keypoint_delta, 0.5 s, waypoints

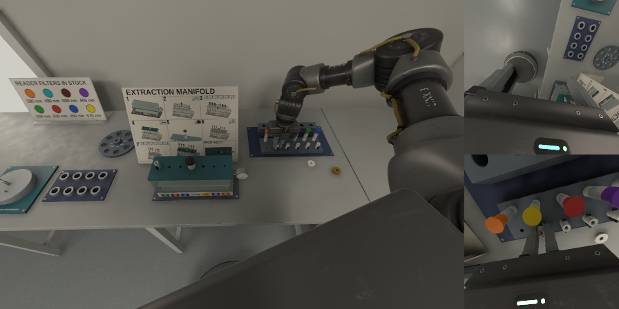R 196 577 504, 0 100 0, 100 0 2, 13. L -525 241 118, 1 100 0, 3 0 100, 110. Base. Head -21 52. Camera 621, 0 79 62, 100 0 0

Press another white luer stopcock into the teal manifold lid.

R493390497513501501487501501 L500500500 B500500500 E500500
